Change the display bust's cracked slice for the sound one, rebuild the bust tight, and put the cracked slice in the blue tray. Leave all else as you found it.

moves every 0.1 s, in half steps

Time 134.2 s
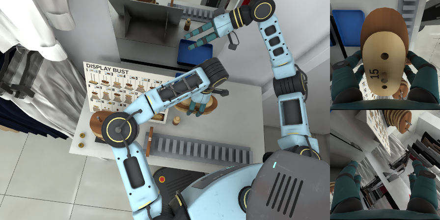C569 R542631368423564496458444429111t519434631i519566631m481566631r481434631e631641329 L550668322499600499487499401087t518551631i519448631m481448632r481550632e487625281

L558602507
L545614505e529550518
L539618503e528552516
L539620503e532550513
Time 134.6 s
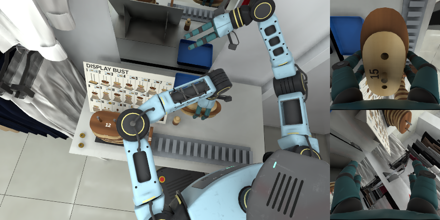C569 R542631368423564496458444429111t519434631i519566631m481566631r481434631e632640329 L559686323499600500487499401087t518551631i519448631m481448632r481551632e493632285

L539622503
L538620505
L538620505
L537620504
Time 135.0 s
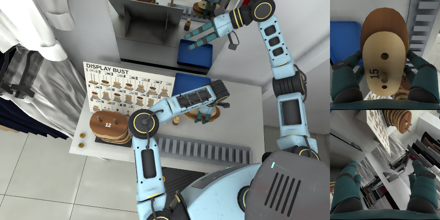C569 R542631368423564496458444429111t519434631i519566631m481566631r481434631e631641329 L566705324499600499487499401087t518551631i519448631m481448632r481551632e500642287

L537622503
L537622503e554562498
L537622503e558562494
L531622501e559562489
